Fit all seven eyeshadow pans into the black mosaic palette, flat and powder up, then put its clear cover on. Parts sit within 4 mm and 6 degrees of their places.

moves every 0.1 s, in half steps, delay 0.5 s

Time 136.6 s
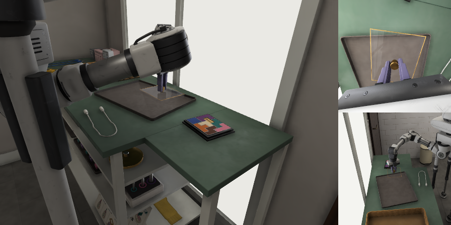C525 R497578470498600500449499414020e500521380

R582504424500508500500
R581506425501510501500
R574512432
R564518442499506501500e500522472
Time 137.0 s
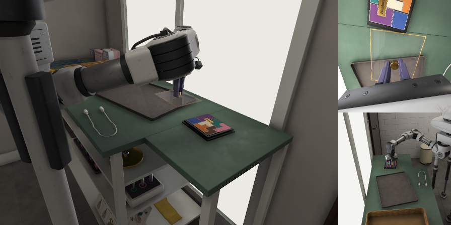C525 R515578453496600501442498418020e500522362

R545526458
R528528475
R513524487
R506518494
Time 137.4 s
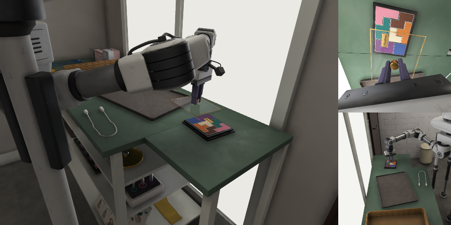C525 R532579437495600501438498422020e499524353

R501512499
R499508501
hold
hold
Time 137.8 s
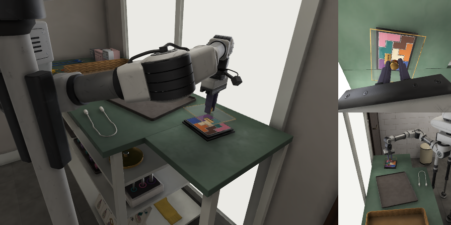C525 R541584429495600501436497423020e500528350

hold
R500508500
R500514500
R499516499
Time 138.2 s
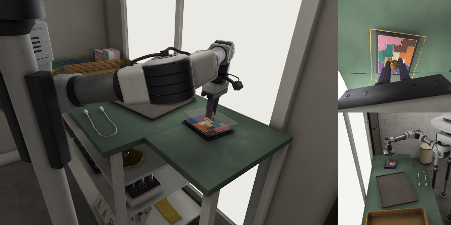C525 R541586429495600500436497423020e500529350

R499512499
R497508500
R496504501
R494502503
R496502501
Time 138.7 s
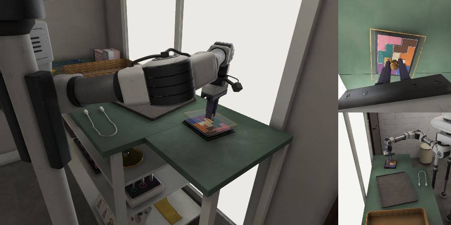C525 R541588429495600501436497423020e500530349

R496502501500500497500
R496504501499500496500
R497506500500500494500
R499508501500500494500
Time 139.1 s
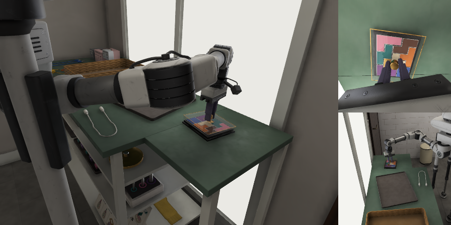C525 R540590429495600500436497423021e500531349

R500508500
R501508501
hold
hold
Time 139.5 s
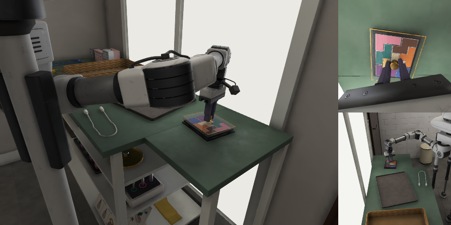C525 R540591429498600499436498423021e500530349

hold
R500506500499500499511
hold
hold
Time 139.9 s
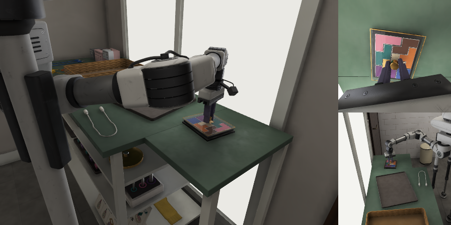C525 R540592429500600500436500423021e500530348

hold
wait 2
R500490500
R500472500
R500446500
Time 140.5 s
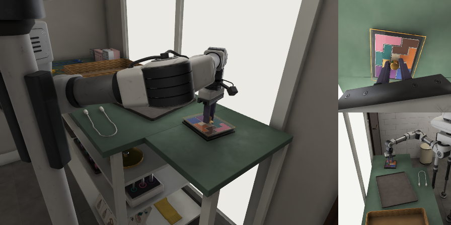C525 R540592429500600499436499423032e500530348

R497422497
R489408491500500500538
R479402484
R469412480501500501500
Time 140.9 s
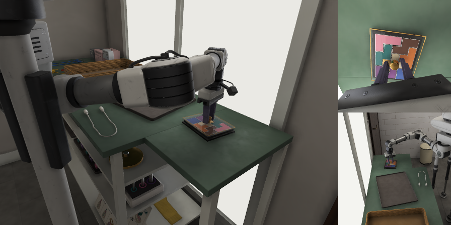C525 R540591429500600499436500423032e500530348

R463430477
R463450477
R470466482
R480480489
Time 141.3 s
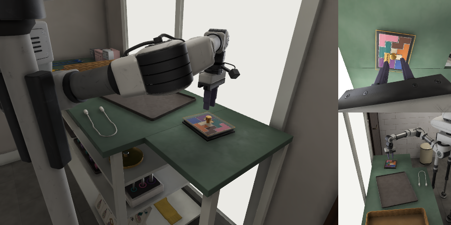C525 R538575428500600499436500423032e498523348

R492492494
hold
hold
hold
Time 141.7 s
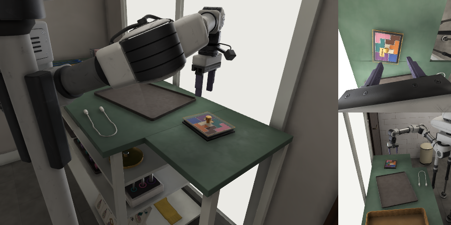C525 R530561423500600500436500423070e492514342

hold
hold
hold
hold
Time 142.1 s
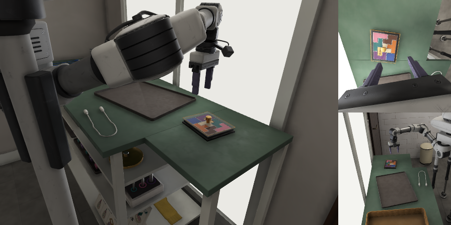C525 R529560422500600500436500423070e491514341

hold
hold
hold
hold
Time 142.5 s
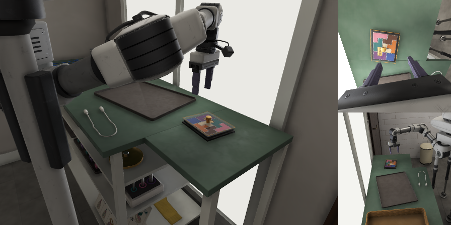C525 R529560422500600500436500423070e491514341

hold
hold
hold
hold
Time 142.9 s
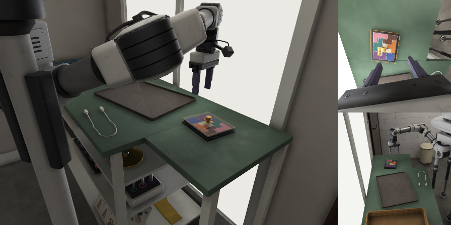C525 R529560422500600500436500423070e491514341

done
